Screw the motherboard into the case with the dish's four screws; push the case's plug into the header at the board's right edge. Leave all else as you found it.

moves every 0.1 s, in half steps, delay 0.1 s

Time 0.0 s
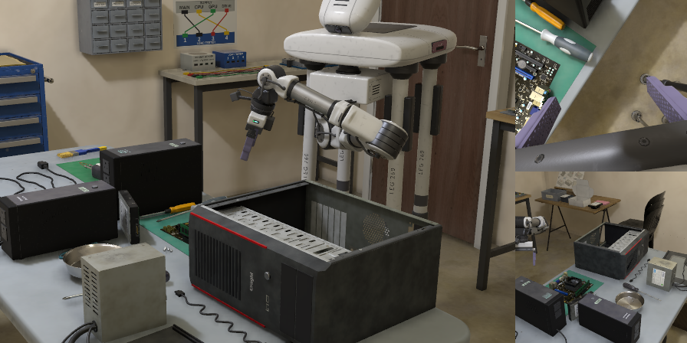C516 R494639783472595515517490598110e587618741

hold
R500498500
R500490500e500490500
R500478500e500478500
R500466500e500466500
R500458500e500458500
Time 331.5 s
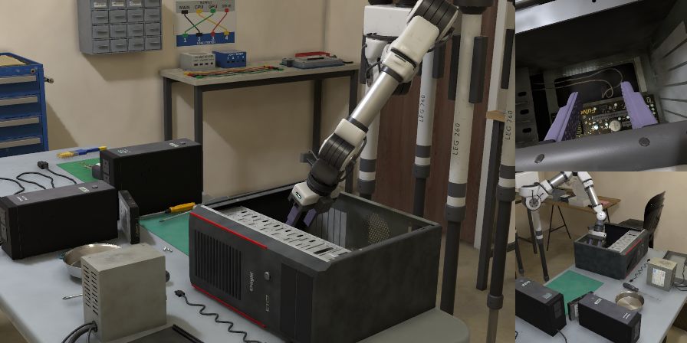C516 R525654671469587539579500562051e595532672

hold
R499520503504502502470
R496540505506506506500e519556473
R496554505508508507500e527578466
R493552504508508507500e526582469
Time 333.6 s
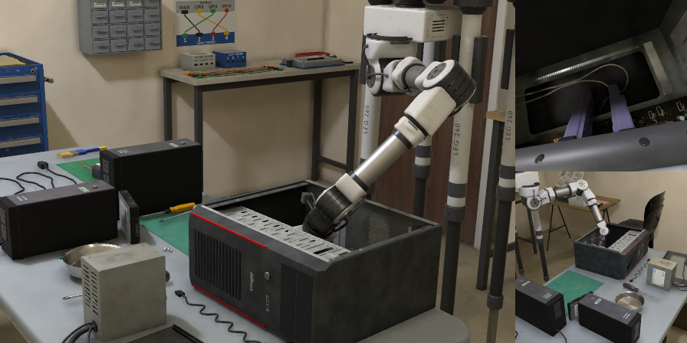C516 R523678674467579552585500553021e605568662

R500500500
hold
hold
hold
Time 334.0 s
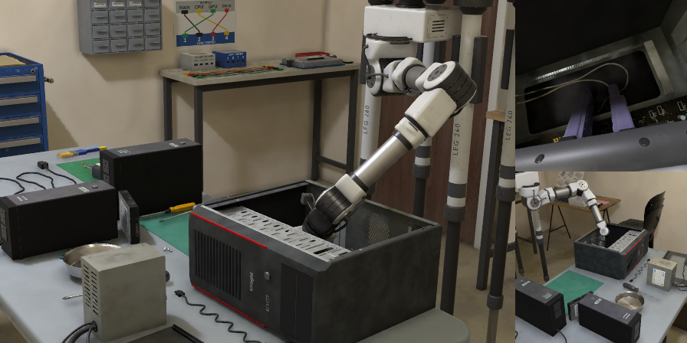C516 R523678674467579552585500553021e605568662

hold
hold
R500500500494506506500
R501500502486514512500
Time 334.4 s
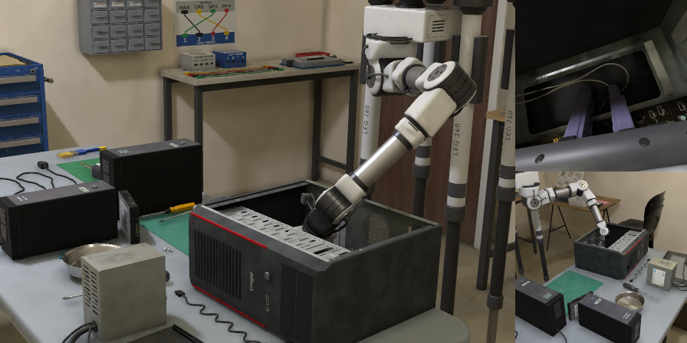C516 R523678674467579552585502552021e605568662

R501500502484516516500
R501498502486514512500
R500500500492508507500
hold
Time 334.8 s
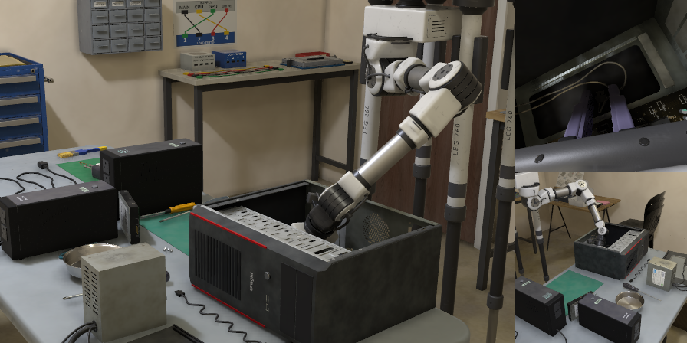C516 R523678674464580548589514543021e608568662

hold
hold
hold
R500500500500500500497
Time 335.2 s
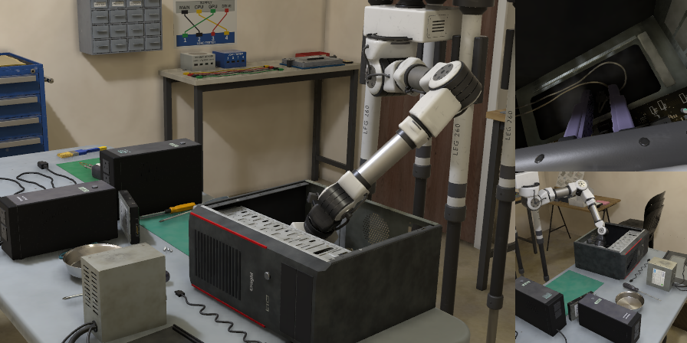C516 R523678674464580548589514543021e608568662

R500500500500500500496
hold
hold
R500500500500500500497
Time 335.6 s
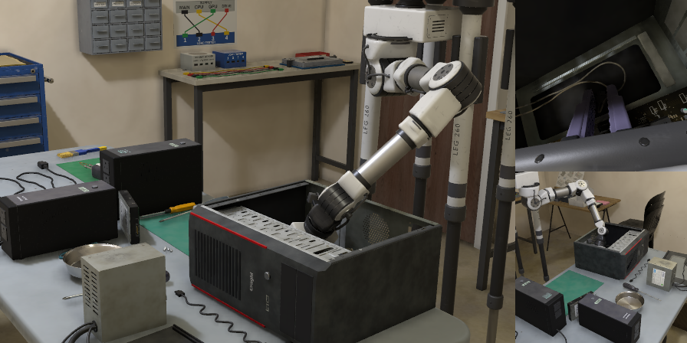C516 R523678674464580548589514543017e608568662

hold
hold
hold
hold
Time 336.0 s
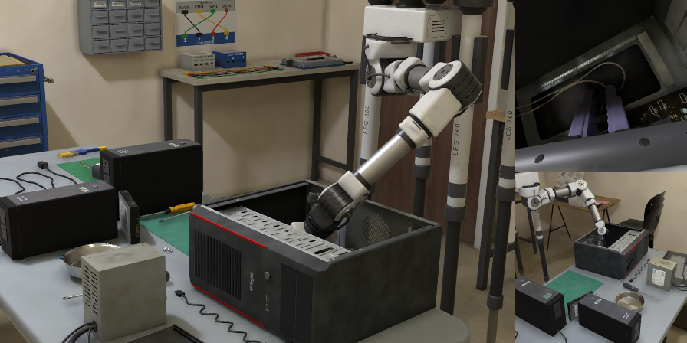C516 R523678674464580548589514543014e608568662

hold
R500502500502500496500
R500502500508502493500
R498504501510502490500
R497504499510500490500
R499504498510500490500
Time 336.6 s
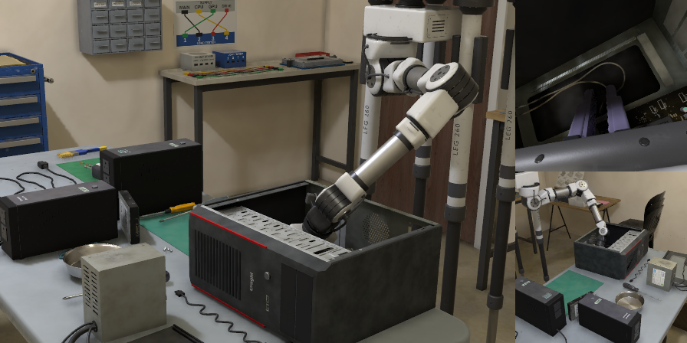C516 R523679674468580551590509543014e606569662

R499504498508500491500
hold
hold
R500502500500500500500
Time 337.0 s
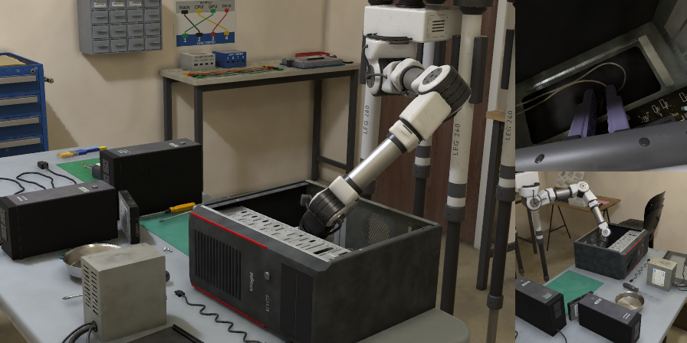C516 R522679674473579556590500543014e602570661

hold
hold
R499492498494482497497
R500482496489466493500
R503468494482466489500
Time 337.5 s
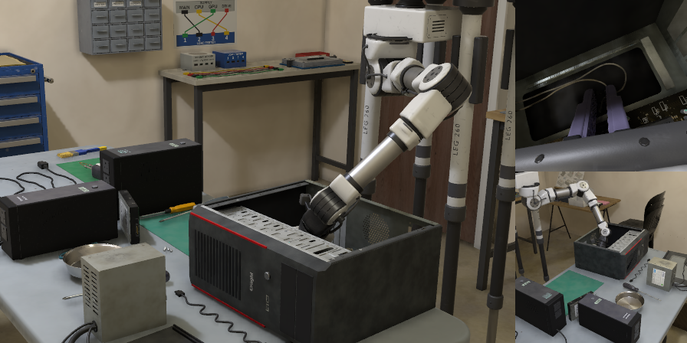C516 R522678674469581550585500553014e603565662

R506462490480478486500e494420513
R510464485476488482500e478418515
R517470481474496478500e466420517
R524478477471500478500e455424519
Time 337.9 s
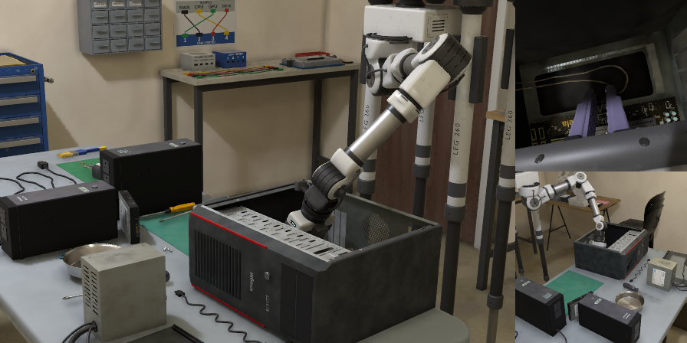C516 R524671671473590535579500562014e602553664

R527486475471500478500e456434521
R527494475476500482500e465454516
R526502473479500484500e474472511
R524506474485500486500e481484507
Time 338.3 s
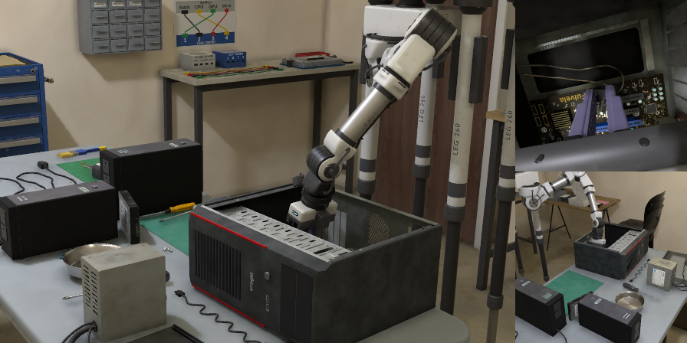C516 R529669666486597518579501561014e594540667

R522506478487500489500e484490505
R514504488492500493500e490494503
Re496496500
hold
